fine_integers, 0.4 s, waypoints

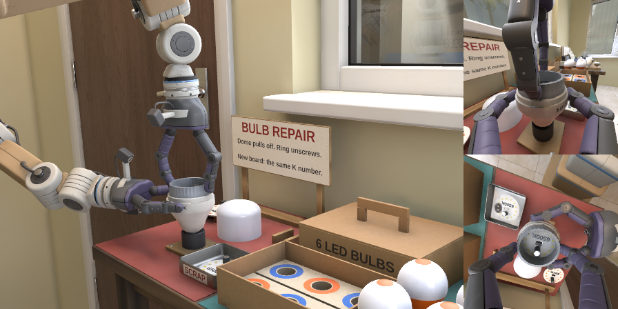R 438 -126 124, 0 -1 -100, -38 92 -1, 63, tips 0 -44 146, 0 36 146. L 438 -125 93, 53 -85 0, -85 -53 0, 76, tips 0 48 146, 0 -44 146. Base. Camera -3 -913 361, 55 81 -21, 82 -57 -4
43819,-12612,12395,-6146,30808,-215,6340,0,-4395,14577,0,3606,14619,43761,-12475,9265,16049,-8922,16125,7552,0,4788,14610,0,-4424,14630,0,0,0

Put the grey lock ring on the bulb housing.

44106,-12613,12226,7876,30382,-127,4849,0,-2606,14378,0,1097,14022,43736,-12456,9288,16051,-8895,16127,6110,0,-407,12810,0,2480,10822,1,9,1
